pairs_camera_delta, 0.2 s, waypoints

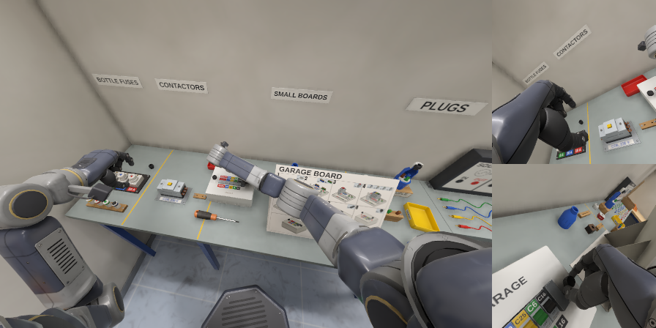R 19 79 773, 5 67 74, 98 -18 10, 7, tips 16 32 124, 17 62 126, 7 45 63, -10 43 56, -22 42 51. L -345 26 487, 0 33 94, 0 94 -33, 32, tips 15 -15 124, 15 -78 126, 7 -44 74, -10 -40 66, -22 -39 59. Base. Camera 725, 0 -67 -74

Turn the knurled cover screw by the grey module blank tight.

R: position x=+0 y=+0 z=+0 rotation rx=-0.1 ry=-0.1 rz=+0.0 grip=-7 thumb thumb_x=+2 thumb_y=+10 thumb_z=-2 index index_x=+0 index_y=-11 index_z=-3 middle middle_x=+0 middle_y=+0 middle_z=+0 ring ring_x=+0 ring_y=+0 ring_z=+0 little little_x=+0 little_y=+0 little_z=+0 | L: position x=+0 y=+0 z=+0 grip=-1 thumb thumb_x=+0 thumb_y=+0 thumb_z=+0 index index_x=+0 index_y=+0 index_z=+0 middle middle_x=+0 middle_y=+0 middle_z=+0 ring ring_x=+0 ring_y=+0 ring_z=+0 little little_x=+1 little_y=+0 little_z=+0 | base forward=+0 left=+0 turn_left=+0.0
